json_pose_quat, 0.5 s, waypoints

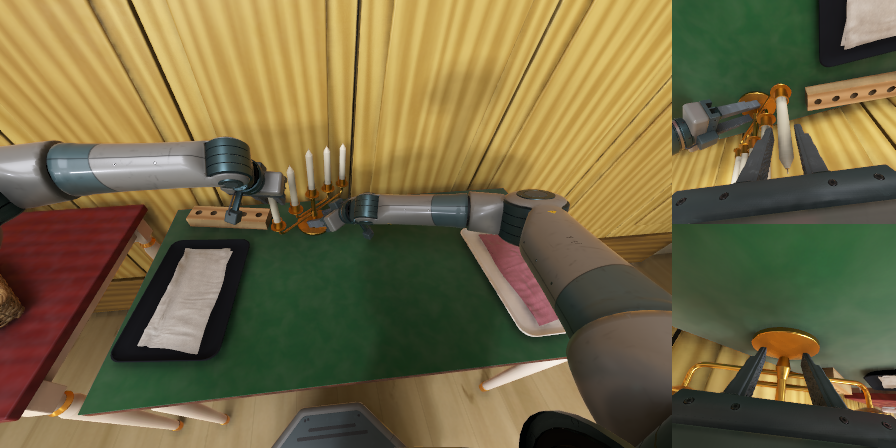R 734 0 33, 56 51 -65, -67 74 1, 60. L 658 117 194, 57 -10 -82, 17 98 0, 36. Base. Camera 133 -7 640, 68 -6 -73, -9 -100 0
{"right": {"position": [0.734, 0.000, 0.033], "rotation": [0.387, -0.325, 0.849, 0.154], "gripper": 0.060}, "left": {"position": [0.658, 0.117, 0.194], "rotation": [0.301, 0.084, 0.950, -0.025], "gripper": 0.036}, "base": [0.000, 0.000, 0.000]}

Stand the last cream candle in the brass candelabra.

{"right": {"position": [0.723, -0.011, 0.045], "rotation": [0.380, -0.329, 0.852, 0.146]}, "left": {"position": [0.619, 0.125, 0.229], "rotation": [0.299, 0.084, 0.950, -0.028]}}
